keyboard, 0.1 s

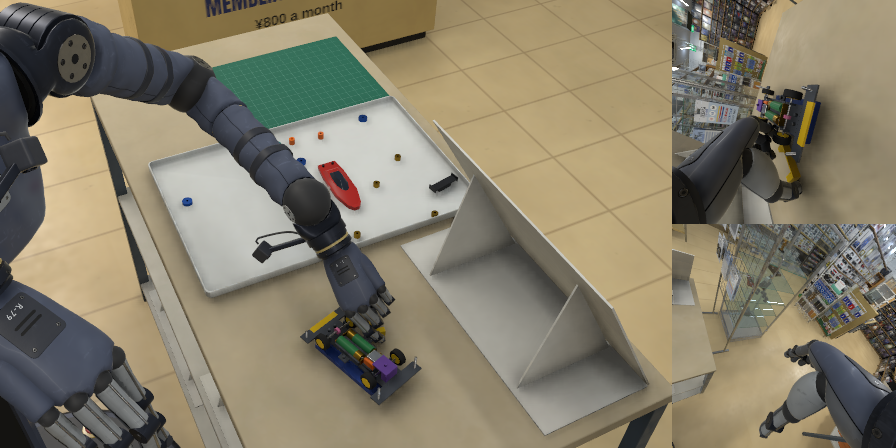R -190 542 341, 0 100 0, 91 0 -43, 96, tips 15 -12 123, 21 106 124, 4 106 125, -13 107 122, -28 104 102. L 59 996 801, 46 88 11, -25 1 97, 42, tips 14 -7 124, 14 -85 125, 6 -43 75, -10 -40 66, -22 -39 60. Base. Camera 1010, 0 70 71, 100 0 0

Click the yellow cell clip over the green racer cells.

L> x8 thumb 0 -2 0 index 0 4 0
